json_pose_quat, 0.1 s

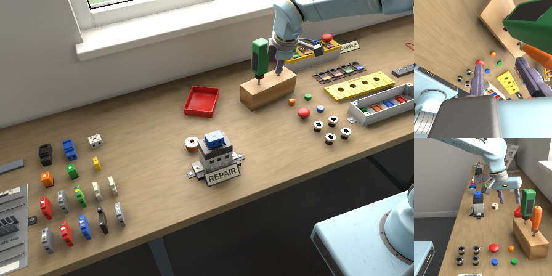R 543 159 189, 19 0 -98, 92 -34 18, 53. Base. Camera -157 584 727, 68 -19 -71, -32 -95 -6
{"arm": {"position": [0.543, 0.159, 0.189], "rotation": [0.056, 0.814, 0.573, 0.077], "gripper": 0.053}, "base": [0.000, 0.000, 0.000]}

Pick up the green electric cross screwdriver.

{"arm": {"position": [0.559, 0.168, 0.217], "rotation": [0.042, 0.886, 0.458, 0.055]}}
